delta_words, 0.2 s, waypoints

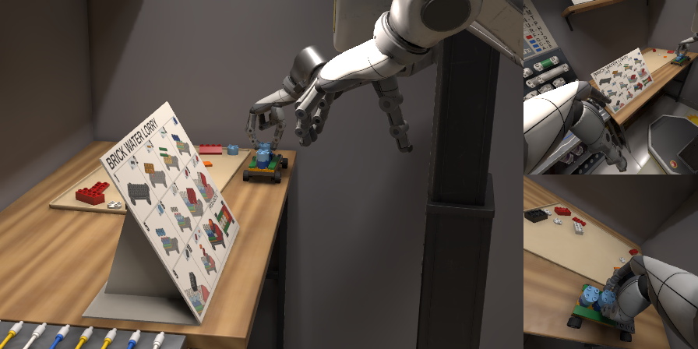R 18 489 1827, -2 100 -4, -94 -1 34, 23, tips 15 30 134, 26 69 136, 7 69 135, -12 47 60. L 128 233 929, 15 94 30, 90 0 -44, 104, tips 9 10 133, 25 -112 135, 6 -113 135, -11 -113 131. Base. Camera 578, 1 30 95, 100 -2 0

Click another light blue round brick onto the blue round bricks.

R left 1 down 3 near 1 tipaway 0 close 15t503537485i496479492m498485493r500500500 L right 0i500500500 B500500500
